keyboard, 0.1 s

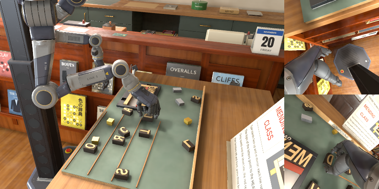R 45 607 859, 2 100 -1, 97 -2 -26, 32, tips 15 14 124, 15 79 125, 6 43 74, -10 40 66, -21 39 59. L -249 655 1224, -53 82 -19, -84 -54 2, 96, tips 15 12 123, 21 -106 124, 4 -106 125, -13 -107 122, -28 -104 102. Base. Camera 645, 1 51 86, 100 -3 0

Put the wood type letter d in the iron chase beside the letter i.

R> x1 thumb 0 2 0 index 0 -2 0
